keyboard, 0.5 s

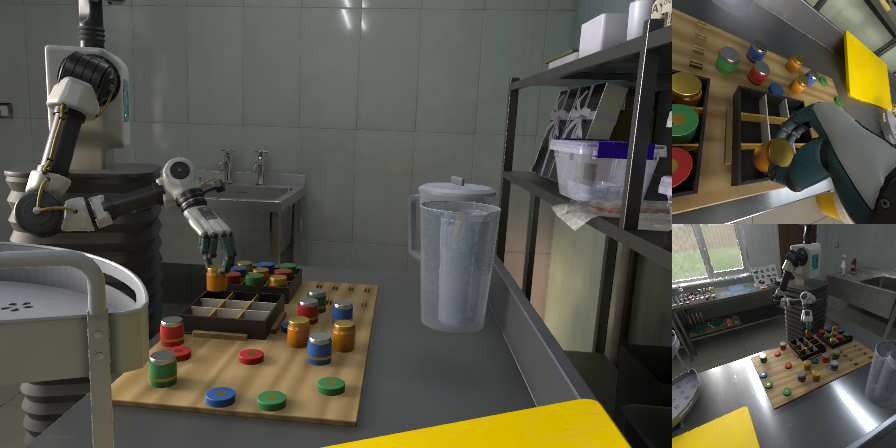R -258 333 1258, 1 100 -1, 80 -1 -60, 34, tips 15 22 124, 24 70 125, 6 71 125, -10 43 56, -22 41 51. Base. Camera 1253, 1 18 98, 100 -3 0

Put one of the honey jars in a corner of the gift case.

> a2 f1 w3 x14
